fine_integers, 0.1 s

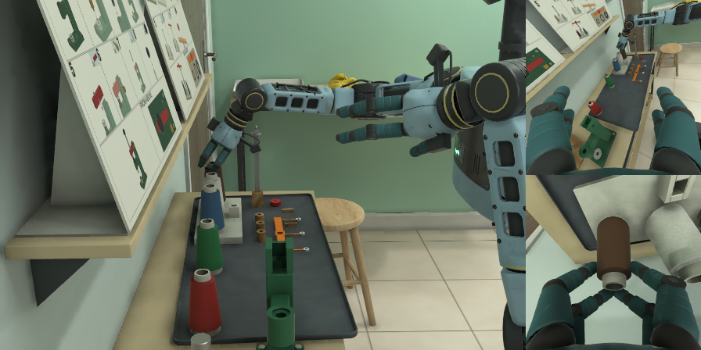R 636 -420 121, 52 -8 -85, 18 98 1, 37, tips 19 -26 130, 19 28 131, -19 6 125, -19 -7 125. L 333 229 383, 48 -77 -42, -87 -39 -29, 112, tips 19 66 131, 19 -66 131, -19 -66 131, -19 66 131. Base. Camera 519 1091 621, -1 -94 -33, -100 2 -2
63612,-41968,12148,2326,25780,-520,3745,1885,-2593,13013,1857,2772,13094,-1857,650,12525,-1857,-660,12507,33280,22893,38290,18745,-14771,14316,11170,1857,6604,13107,1857,-6615,13101,-1857,-6616,13101,-1857,6605,13106,0,0,0

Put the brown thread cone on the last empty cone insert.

63598,-41957,12199,2326,25785,-518,3957,1885,-2793,13013,1857,2972,13094,-1857,850,12525,-1857,-860,12507,33276,22886,38294,18743,-14780,14326,11170,1857,6612,13103,1857,-6616,13100,-1857,-6616,13100,-1857,6616,13100,-23,3,-3
